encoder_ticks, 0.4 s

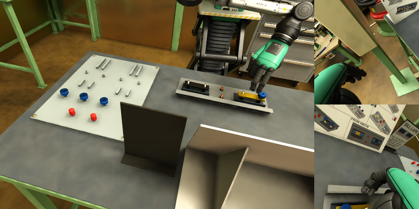R joints 78 5 -88 80 40 -102 112, 519 39 77, 0 0 -100, 77 -63 0, 34, tips 15 22 124, 24 71 125, 7 72 125, -10 40 65, -22 40 58. L joints -4 46 51 123 63 -102 -4, 352 482 229, 0 0 -100, -100 0 0, 96, tips 15 12 123, 21 -106 124, 4 -106 125, -13 -107 122, -28 -104 102. Torso joints 283. Base. Camera 1056 -263 457, -72 -3 -69, -10 99 6
2941,2104,1045,2958,2500,885,3318,34,15,22,124,24,71,125,7,72,125,-10,40,65,-22,40,58,2005,2566,2627,3442,2764,887,1999,96,15,12,123,21,-106,124,4,-106,125,-13,-107,122,-28,-104,102,283,0,0,2048

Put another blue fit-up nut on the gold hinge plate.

2954,2343,1039,3135,2498,994,3183,35,15,22,124,24,72,125,7,72,125,-10,40,66,-21,39,60,2004,2565,2628,3442,2764,887,1998,96,15,12,123,21,-106,124,4,-106,125,-13,-107,122,-28,-104,102,284,0,0,2048
